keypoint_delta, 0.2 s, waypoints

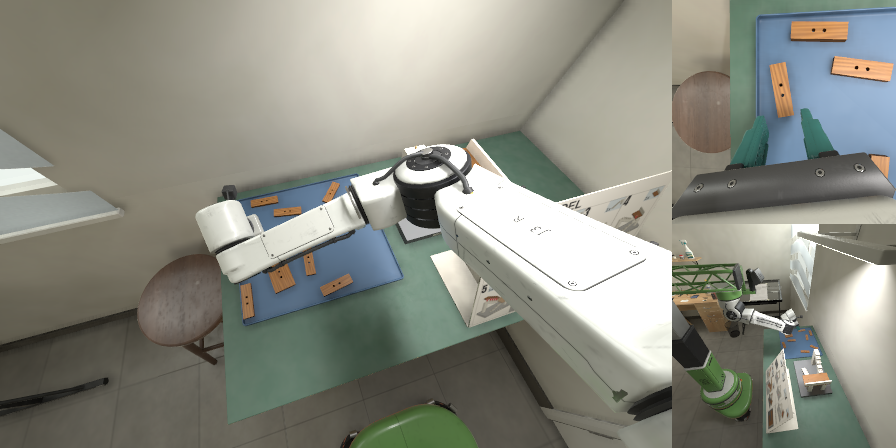R -233 553 280, -19 91 37, 90 1 44, 44. Base. Head -17 60. Camera 612, 0 87 50, 100 0 0

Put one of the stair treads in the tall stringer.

R500500500501500500501500500
